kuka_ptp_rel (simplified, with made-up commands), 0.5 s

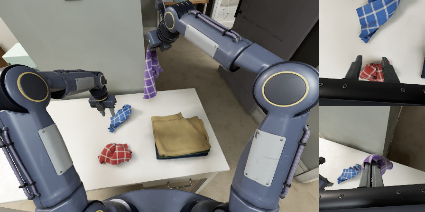R joints -17 37 22 59 -32 53 3, 643 25 1276, 60 38 -70, 54 -84 0, 2. L joints -3 36 -10 88 -17 56 2, 518 263 981, 0 0 -100, -4 -100 0, 40. Torso joints 567. Base. Head 0 49. Camera 52 -3 1578, 66 0 -75, 0 -100 0

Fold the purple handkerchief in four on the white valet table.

R: PTP_REL {A1 -0.02, A2 0.03, A3 0.02, A4 -0.15, A5 0.03, A6 0.11, A7 -0.04}
R: GRIP(0.0)
L: PTP_REL {A1 -0.05, A2 0.02, A3 -0.01, A4 -0.02, A5 -0.02, A6 0.02, A7 0.06}
SET_base({forward -4.9, left 79.2, turn_left 1.31})
